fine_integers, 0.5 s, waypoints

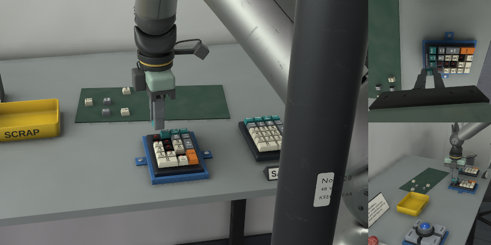R 562 196 59, 0 0 -100, -100 -9 0, 18. Camera -424 318 647, 84 -15 -51, -18 -98 0
56173,19578,5946,-23200,21120,-3,1773

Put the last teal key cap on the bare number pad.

55365,20128,4376,-22401,22065,76,1267
